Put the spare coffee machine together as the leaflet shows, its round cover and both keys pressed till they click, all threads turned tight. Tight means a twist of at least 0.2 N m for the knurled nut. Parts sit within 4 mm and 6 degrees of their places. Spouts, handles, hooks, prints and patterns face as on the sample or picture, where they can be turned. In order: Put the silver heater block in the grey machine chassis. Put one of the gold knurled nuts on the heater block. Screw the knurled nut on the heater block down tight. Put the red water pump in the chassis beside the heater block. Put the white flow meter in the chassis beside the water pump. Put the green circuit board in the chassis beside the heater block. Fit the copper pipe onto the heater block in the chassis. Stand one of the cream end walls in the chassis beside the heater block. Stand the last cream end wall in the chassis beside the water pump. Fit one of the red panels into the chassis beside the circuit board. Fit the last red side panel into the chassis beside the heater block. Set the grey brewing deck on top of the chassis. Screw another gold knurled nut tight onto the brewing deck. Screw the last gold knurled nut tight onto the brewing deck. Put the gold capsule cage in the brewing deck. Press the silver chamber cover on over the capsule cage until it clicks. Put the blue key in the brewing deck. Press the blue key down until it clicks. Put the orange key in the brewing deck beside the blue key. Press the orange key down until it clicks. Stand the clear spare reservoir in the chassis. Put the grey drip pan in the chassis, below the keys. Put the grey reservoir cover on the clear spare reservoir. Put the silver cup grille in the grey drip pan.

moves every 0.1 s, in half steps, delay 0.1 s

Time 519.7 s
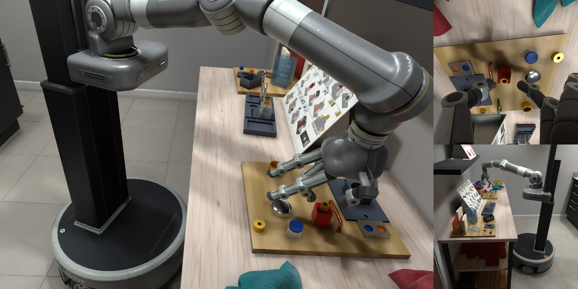C534 R570613370499598518401496514048t500464676i530623659m500534678r470625657e510533435

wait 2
R500510500i500502498
R498520501t500509498i500500499m500487497r500497503
R498528501t500503500i500502498m500497500r500500501
R500528500t500511497i500501499m500485496r500498502
R500526500t500523493i500499500m500469488r500495504
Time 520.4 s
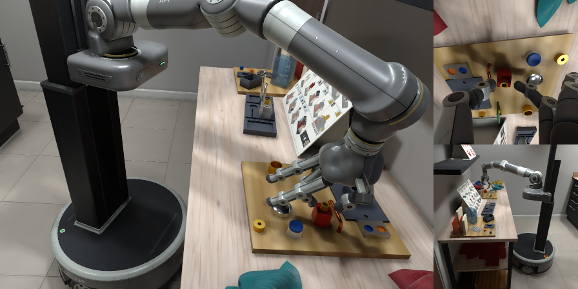C534 R570618371499598518401496514037t500468675i530620661m500528677r470624658e510534435

R500520500t500499501i500505496m500503502r500501499
R500512500t500494502i500505496m500511504r500505496
Rt500491503i500505496m500515505r500505496
Rt500493502i500504496m500513504r500504496
R498500501t500497501m500504501
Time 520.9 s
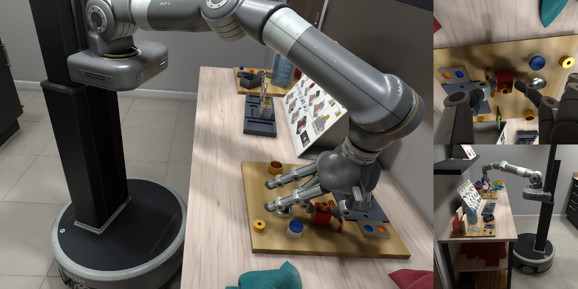C534 R571622371499598518401496514040t500468676i530623659m500530678r470624658e511536435

Rt500500499m500499500r500501499
Rt500501500i500504496m500497499
Rt500505499i500504496m500494499
Rt500510500i500504496m500493499
Rt500505500
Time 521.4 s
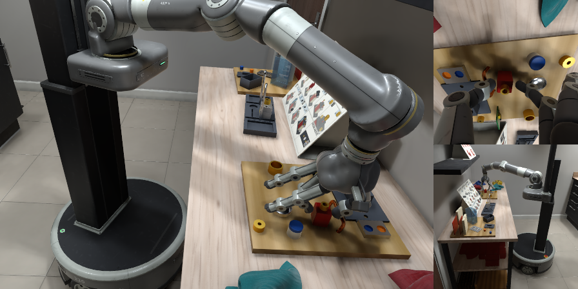C534 R570621371499598518401496514039t500468676i530621660m500530678r470625657e511536435

Rt500499500m500495500
Rt500501500m500499500
Rt500510497i500503498m500487496r500497503
Rt500519494i500499501m500475490r500493506
Rt500524491i500495504m500466485r500493506
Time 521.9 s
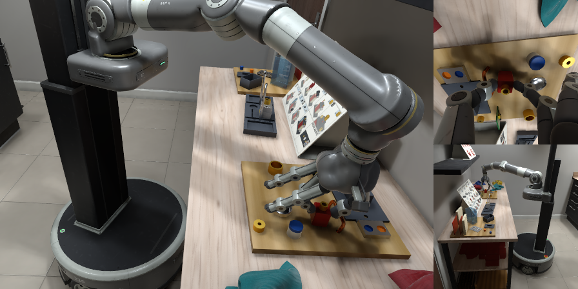C534 R570621371499598518401496514030t500472676i530621660m500525678r470624658e511536435

Ri500491507m500467485r500492506
Rt500523491i500491507m500466485r500492506
Ri500492506r500492506
Ri500494504r500492505
Rr500492505
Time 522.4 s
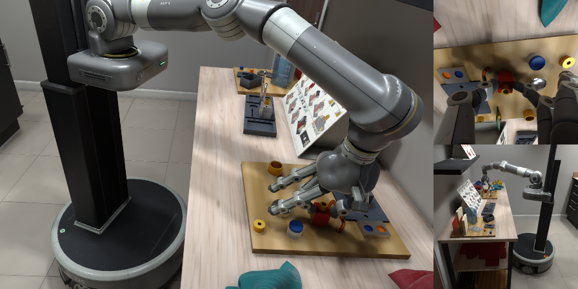C534 R570622371499598518401496514028t500474675i530611668m500524677r470612667e511536435

R500496500r500492505
R500480500i500497502r500492505
R500460500
R499432508
R497412521
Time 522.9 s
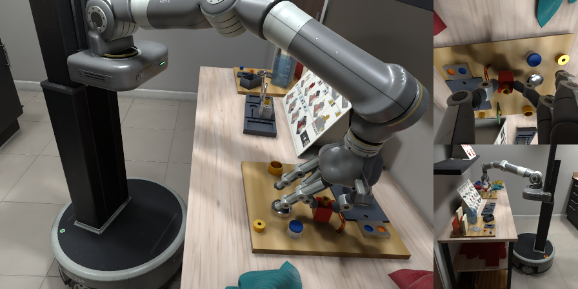C534 R570616371499598518401496514028t500474675i530606672m500524677r470601674e510534435

R495420552
R494440579502500499500
R493454599i500501499
R489462613503498500500
R487466620504498499500
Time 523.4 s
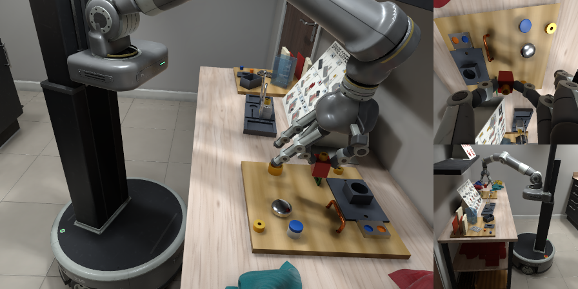C534 R569598390501598518401498514028t500474675i530605672m500524677r470600675e511512453

R488468621i500498501
R490470623503498500500i500496502
R490470623503498500500
R488470621503498497500i500496502
R487470622
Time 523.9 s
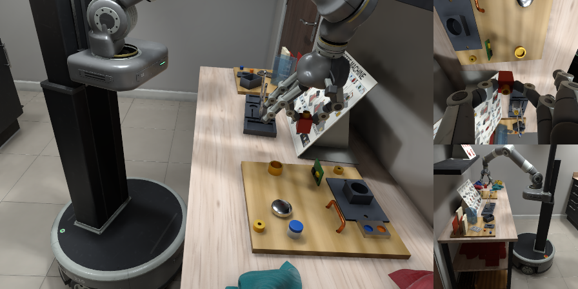C534 R565590424503598520401500513027t500474675i530602673m500524677r470600675e504492479

R487468622503498500500i500496502
R491468621504498499500
R490470620
R488470621503498500500
R488470621504498499500
